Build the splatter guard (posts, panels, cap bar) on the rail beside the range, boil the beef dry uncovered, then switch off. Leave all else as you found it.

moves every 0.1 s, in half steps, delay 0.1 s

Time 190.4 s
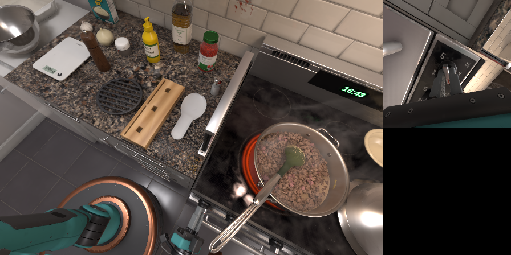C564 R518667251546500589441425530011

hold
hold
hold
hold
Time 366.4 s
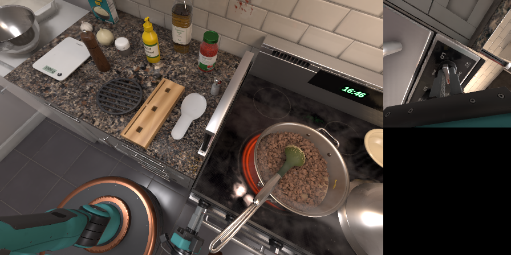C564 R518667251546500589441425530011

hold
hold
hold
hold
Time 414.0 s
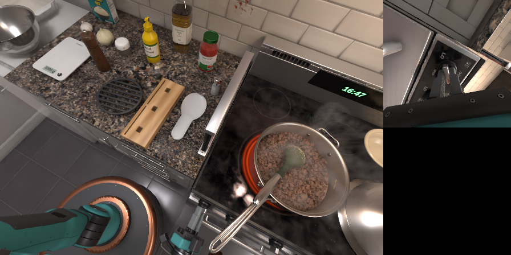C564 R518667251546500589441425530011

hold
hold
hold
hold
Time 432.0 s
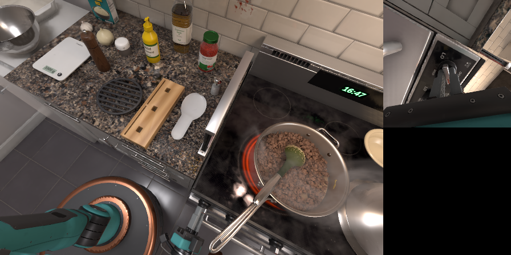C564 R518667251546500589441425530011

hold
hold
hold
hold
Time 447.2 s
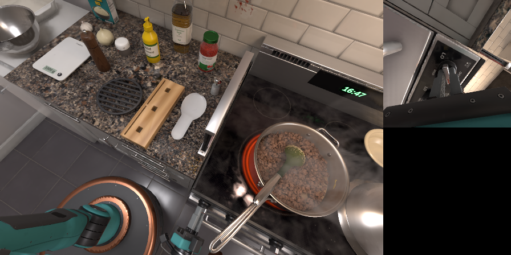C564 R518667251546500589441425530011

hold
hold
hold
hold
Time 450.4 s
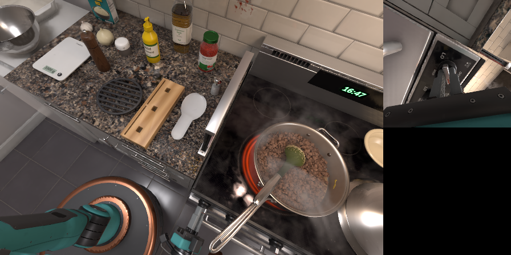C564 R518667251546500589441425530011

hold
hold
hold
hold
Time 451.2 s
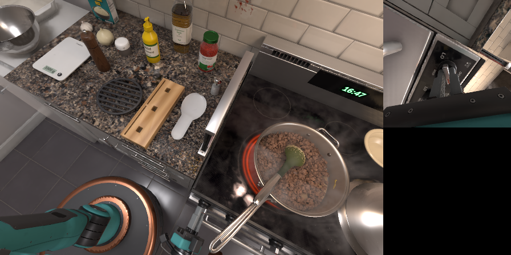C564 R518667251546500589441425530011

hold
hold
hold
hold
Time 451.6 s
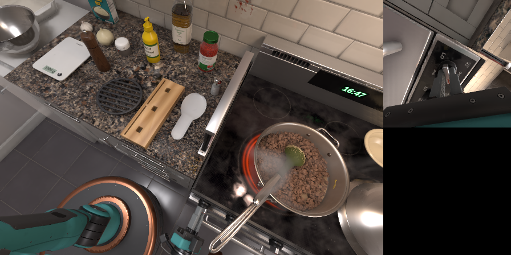C564 R518667251546500589441425530011

hold
hold
hold
hold
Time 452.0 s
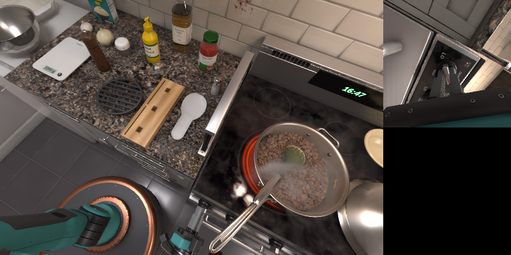C564 R518667251546500589441425530011

hold
hold
hold
hold
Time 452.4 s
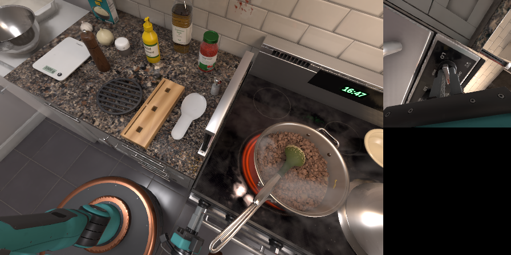C564 R518667251546500589441425530011

hold
hold
hold
hold
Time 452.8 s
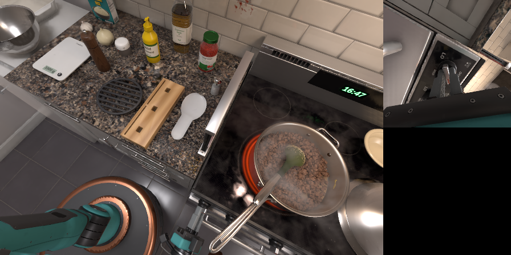C564 R518667251546500589441425530011

hold
hold
hold
hold
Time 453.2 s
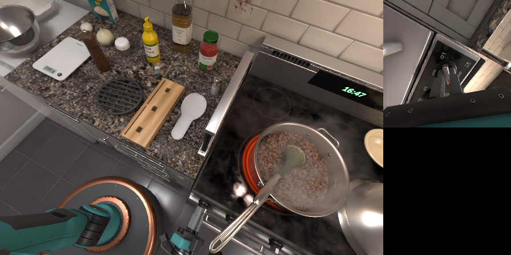C564 R518667251546500589441425530011

hold
hold
hold
hold
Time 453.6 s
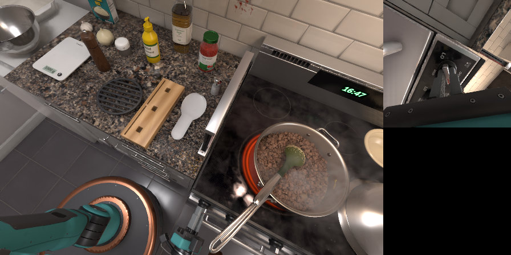C564 R518667251546500589441425530011

hold
hold
hold
hold
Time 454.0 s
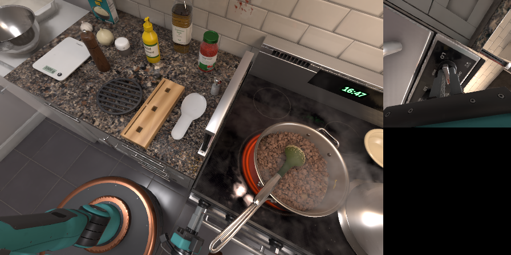C564 R518667251546500589441425530011

hold
hold
hold
hold
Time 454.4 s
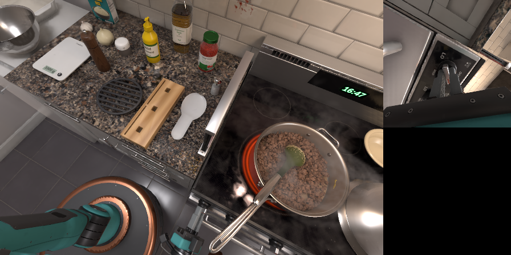C564 R518667251546500589441425530011

hold
hold
hold
hold
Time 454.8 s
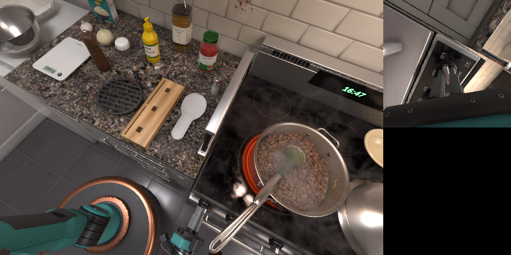C564 R518667251546500589441425530011

hold
hold
hold
hold
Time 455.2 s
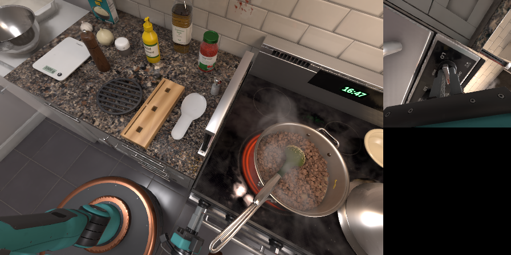C564 R518667251546500589441425530011

hold
hold
hold
hold
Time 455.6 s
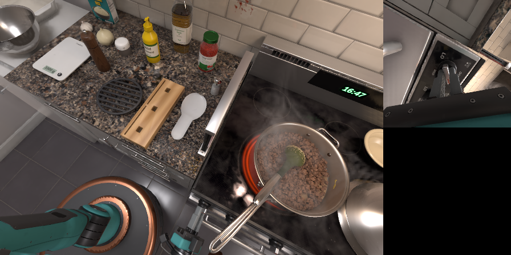C564 R518667251546500589441425530011

hold
hold
hold
hold
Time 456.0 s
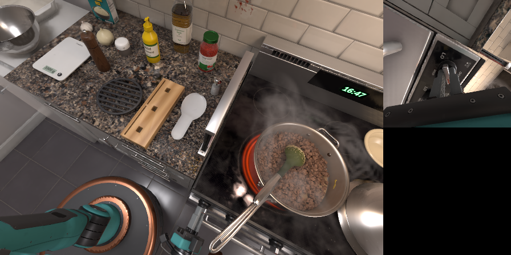C564 R518667251546500589441425530011

hold
hold
hold
hold
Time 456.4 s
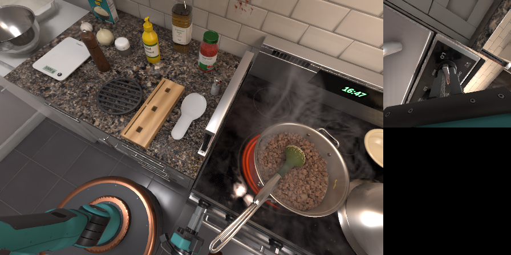C564 R518667251546500589441425530011

hold
hold
hold
hold
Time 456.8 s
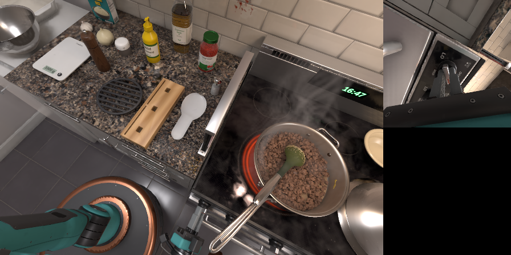C564 R518667251546500589441425530011

hold
hold
hold
hold
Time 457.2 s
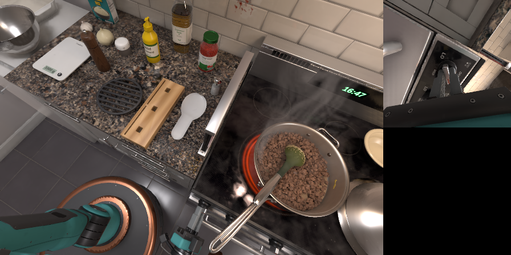C564 R518667251546500589441425530011

hold
hold
hold
hold
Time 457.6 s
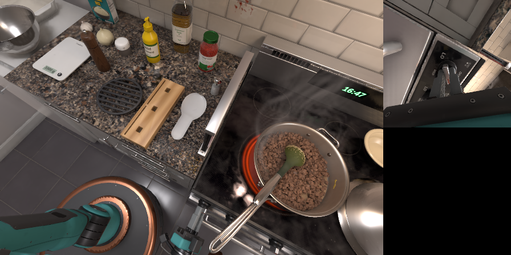C564 R518667251546500589441425530011

hold
hold
hold
hold
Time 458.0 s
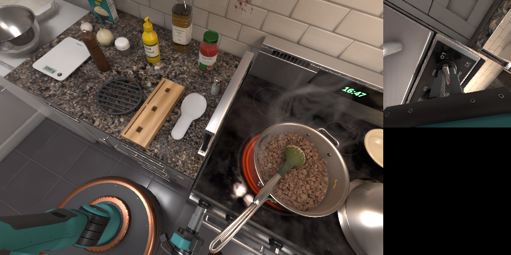C564 R518667251546500589441425530011

hold
hold
hold
hold
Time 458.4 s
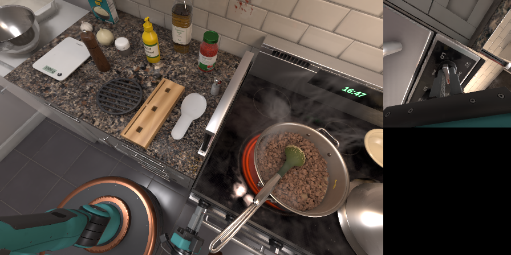C564 R518667251546500589441425530011

hold
hold
hold
hold
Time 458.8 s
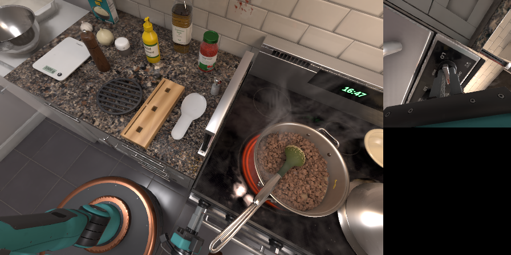C564 R518667251546500589441425530011

hold
hold
hold
hold
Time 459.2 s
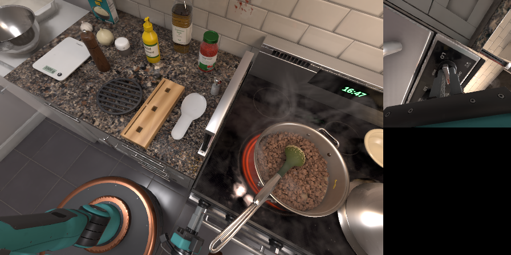C564 R518667251546500589441425530011

hold
hold
hold
hold
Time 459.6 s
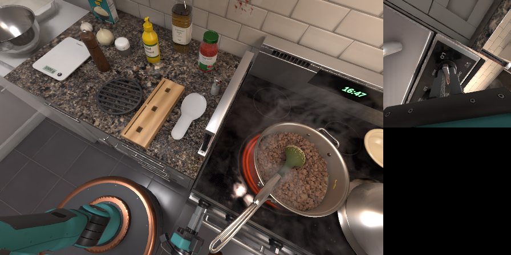C564 R518667251546500589441425530011

hold
hold
hold
hold
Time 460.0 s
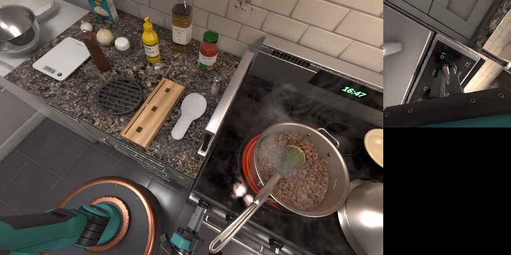C564 R518667251546500589441425530011

hold
hold
hold
hold
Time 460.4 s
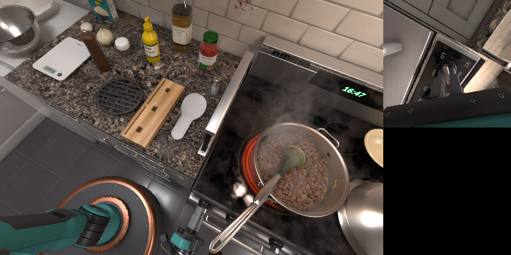C564 R518667251546500589441425530011

hold
hold
hold
hold
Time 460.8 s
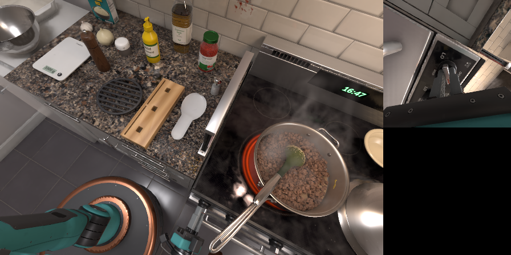C564 R518667251546500589441425530011

hold
hold
hold
hold
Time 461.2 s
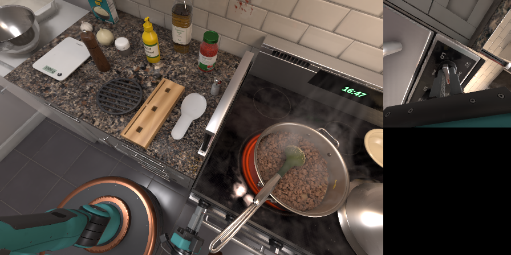C564 R518667251546500589441425530011

hold
hold
hold
hold
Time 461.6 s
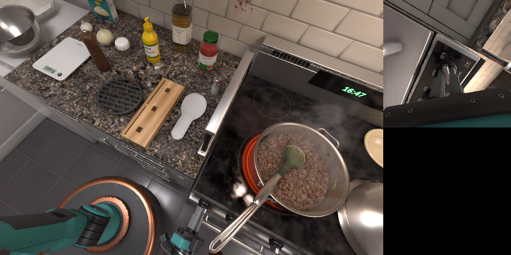C564 R518667251546500589441425530011

hold
hold
hold
hold
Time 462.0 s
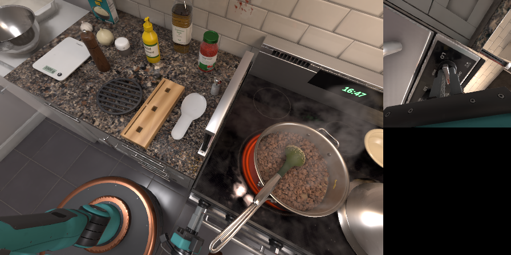C564 R518667251546500589441425530011

hold
hold
hold
hold
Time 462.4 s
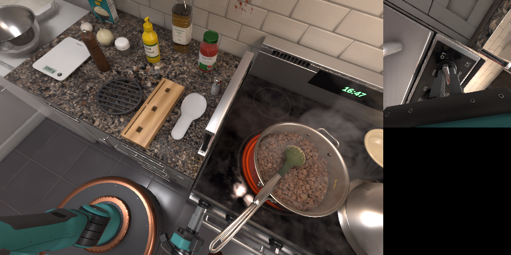C564 R518667251546500589441425530011

hold
hold
hold
hold
